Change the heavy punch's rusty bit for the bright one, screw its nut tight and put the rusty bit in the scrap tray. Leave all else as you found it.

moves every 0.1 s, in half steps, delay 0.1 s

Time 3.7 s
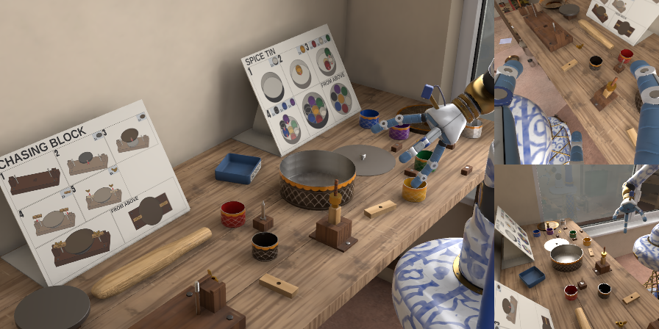C529 R577671565422558477512550585142t500418647i571541647m429541647e617580520

R498538489457520452500
R501534494462526451500e501500494
R502534498466532448500e501500492
R500530502475534447500e499498492
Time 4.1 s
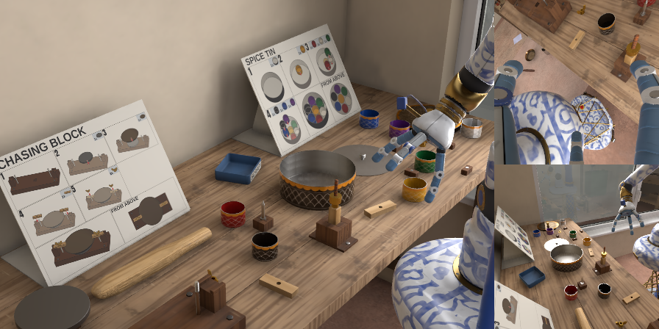C529 R578679563443576469547561563142t500418647i571541647m429541647e617580520

R498526510481538448500
R495522515488544451500
R492518521496546455500
R488512524501548460500
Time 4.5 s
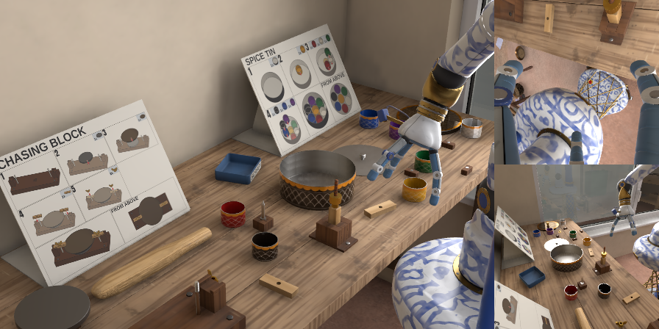C529 R578685566465590475582542538142t500418647i571541647m429541647e616579519

R481508529506550466500
R475502530511548473500e503500494
R471498529514548478500e505500495
R465494526515546486500e503500494
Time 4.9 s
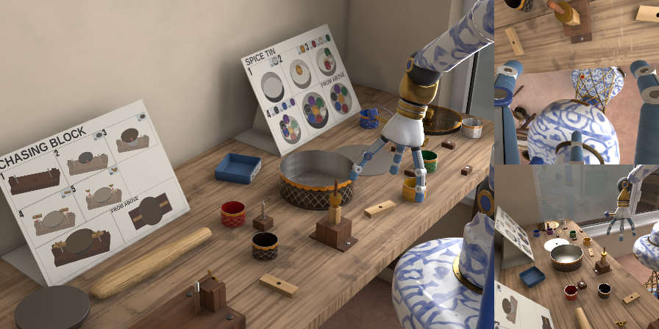C529 R573686573480598491598521507142t500418647i571541647m429541647e616579519

R461490526515544493500
R457488523517540497500
R456486521516538501500
R457484517515534505500
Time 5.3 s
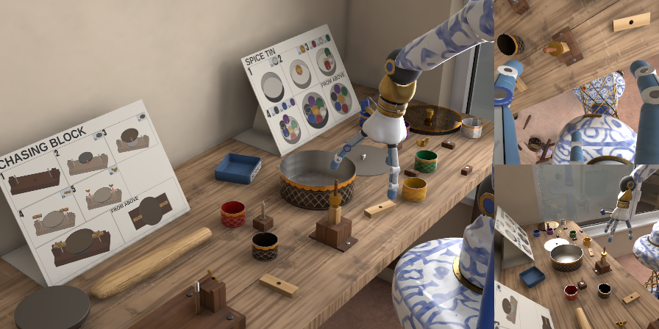C529 R565684578484598508596517480142t500418647i571541647m429541647e615580518

R457484513513530508500
R460486507510526510500
R466486506509520510500e506500501
R471488505507516509500
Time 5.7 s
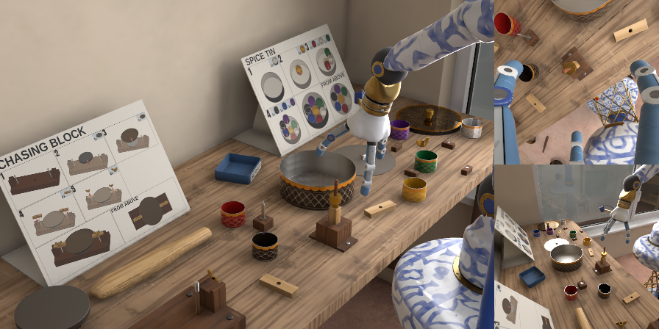C529 R557681581481597518590524464142t500418647i571541647m429541647e615579517

R477492502505512507500
R486494502503508505500
R494496499502504502500
R498498500
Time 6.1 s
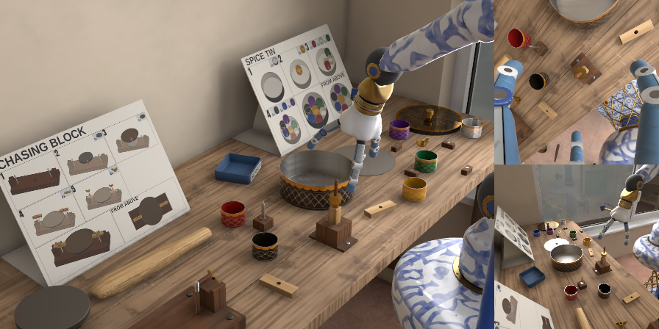C529 R553680581479595523586529458142t500418647i571541647m429541647e615579517

hold
hold
hold
R494518509489504492500t500504500i496498500m504498500
R489536516479510482500t500510500i491495500m509495500
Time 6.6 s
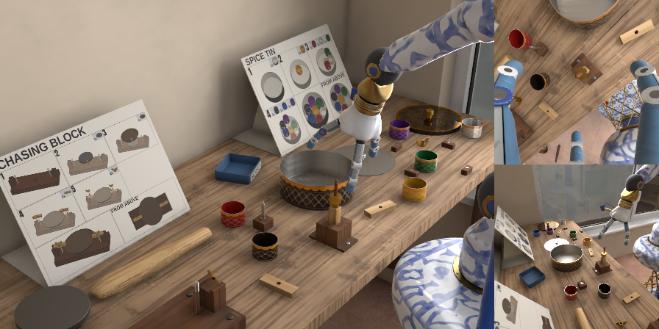C529 R552681582481596520586526457142t500419647i570540647m430540647e613580519

R484544522473512479500t500512500i490494500m510494500
R487544518473512479500t500510500i491495500m509495500
R492542513478510484500t500507500i491495500m509495500
R492540511486506487500t500506500i491495500m509495500
